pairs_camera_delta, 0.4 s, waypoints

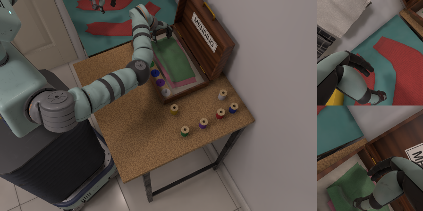R 13 -308 1403, 7 58 81, 86 -45 25, 51, tips 13 8 105, 18 73 105, 3 70 106. L -230 -446 1406, 1 44 90, -70 64 -31, 44, tips 13 -11 104, 17 -68 105, 3 -68 105. Base. Camera 1189, 0 -44 -90

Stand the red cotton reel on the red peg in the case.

R: position x=+1 y=+5 z=-25 rotation rx=+10.7 ry=+1.0 rz=+0.0 grip=-11 thumb thumb_x=+0 thumb_y=+4 thumb_z=-1 index index_x=+0 index_y=-6 index_z=+0 middle middle_x=+0 middle_y=-3 middle_z=+0 | L: position x=+0 y=+0 z=+0 thumb thumb_x=+0 thumb_y=+0 thumb_z=+0 index index_x=+0 index_y=+0 index_z=+0 middle middle_x=+0 middle_y=+0 middle_z=+0 | base forward=+0 left=+0 turn_left=+0.0
